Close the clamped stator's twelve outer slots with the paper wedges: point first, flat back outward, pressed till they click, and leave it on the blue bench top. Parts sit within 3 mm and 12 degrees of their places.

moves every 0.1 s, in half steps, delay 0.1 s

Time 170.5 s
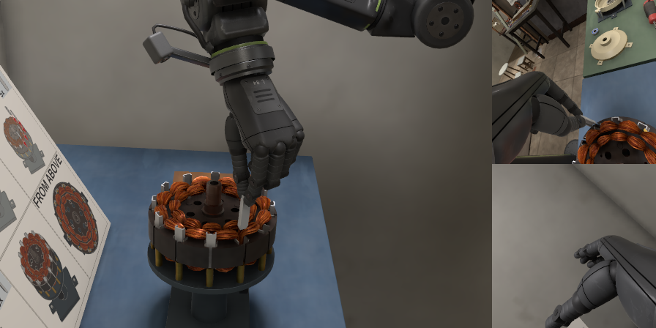C527 R464549495437488423423495564081t513490603i518589604m503590605r489590602l476588586e582573518 L509594402495600505446493584000t512466604i514455605m506462555r492465550l482466545e521494376

hold
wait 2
L502500501
L500500504496498494500
L499500508493498491500
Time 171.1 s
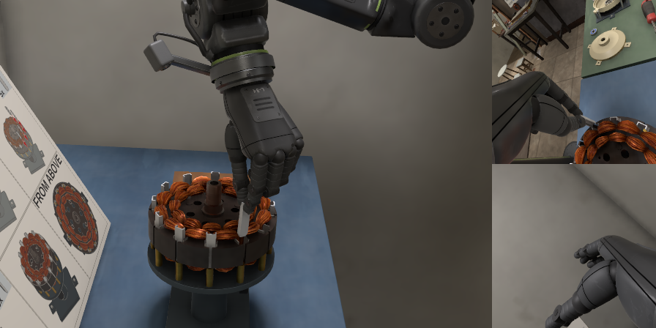C527 R464549495437488423423495564081t513490603i518589604m503590605r489590602l476588586e582573518 L509594402495600505446493584000t512466604i514455605m506462555r492465550l482466545e521495377

L498500510493498491500
L499502508
L500506504e493506512
L502510501e495502513
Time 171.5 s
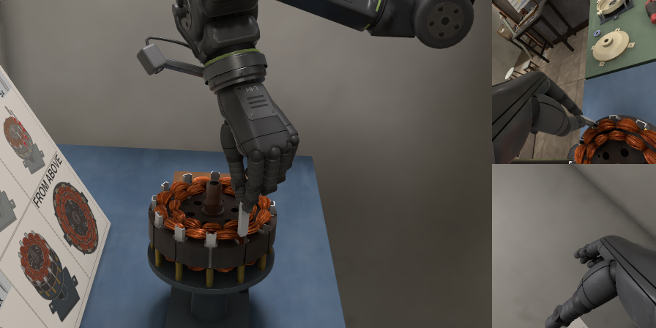C527 R464549495437488423423495564081t513490603i518589604m503590605r489590602l476588586e582573518 L509595403499600501445498584000t512466604i514455605m506462555r492465550l482466545e519496380

L503512499e496506509
L502512501
L502512501
L502512501
